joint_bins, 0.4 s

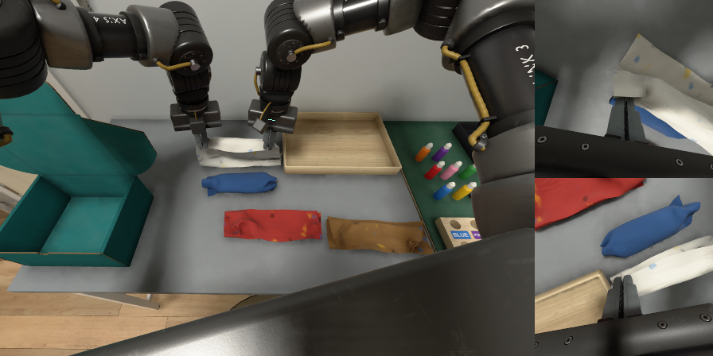R joints 109 18 -115 101 -63 14 16, 532 -123 146, 2 10 -99, 39 91 10, 2. L joints 108 -3 -120 73 -69 24 -14, 584 52 142, 2 9 -100, 1 -100 -9, 2. Torso joints 709. Base. Head -14 55. Camera 120 -18 594, 56 -14 -82, -24 -97 0

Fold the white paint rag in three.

124 127 126 120 129 129 121 8 124 123 123 114 130 133 120 8 128 128 128 128 128 128
